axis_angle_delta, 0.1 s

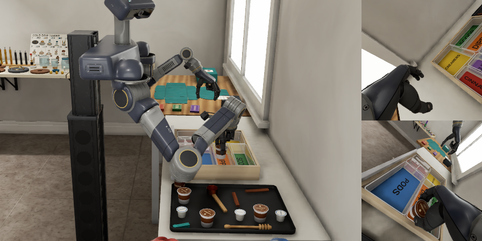R 419 -48 900, 0 0 -100, -6 100 0, 36, tips 15 21 124, 24 71 125, 6 72 125, -11 42 56, -22 42 51. L 398 421 982, 0 0 -100, -97 26 0, 70, tips 15 -4 124, 24 -89 126, 6 -89 125, -10 -40 66, -21 -39 60. Base. Camera 211 -1525 1531, 3 94 -33, 100 -2 2

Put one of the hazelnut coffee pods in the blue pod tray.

right position: -2.1 4.8 0.0; rotation: 0.05 0.03 1.00 4.3; gripper: 2.1; thumb: 0.1 0.9 -0.1; index: -0.1 -0.5 -0.1; middle: 0.0 -0.6 -0.2; ring: 0.0 -0.1 0.0; little: 0.1 0.0 0.0
left position: 0.0 0.0 0.0; gripper: 7.1; thumb: 0.0 0.0 0.0; index: 0.0 0.0 0.0; middle: 0.0 0.0 0.0; ring: 0.0 0.0 0.0; little: 0.0 0.0 0.0
base: 0.0 0.0 0.0
